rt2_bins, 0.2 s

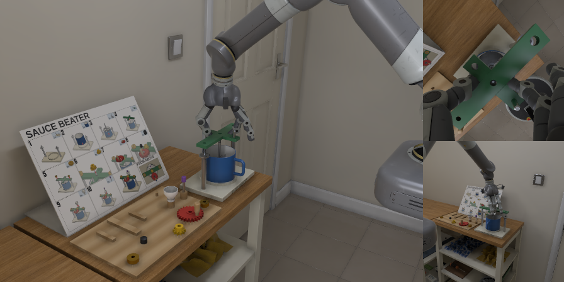R 685 14 180, 12 -16 -98, -69 -72 3, 47, tips 0 -37 175, 30 96 176, 0 33 178, -30 95 176. Camera -42 1059 669, 54 -75 -38, -80 -60 3

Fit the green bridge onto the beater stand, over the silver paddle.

0 128 128 123 128 128 128 201 128 128 128 128 128 128 128 128 128 128 128 128
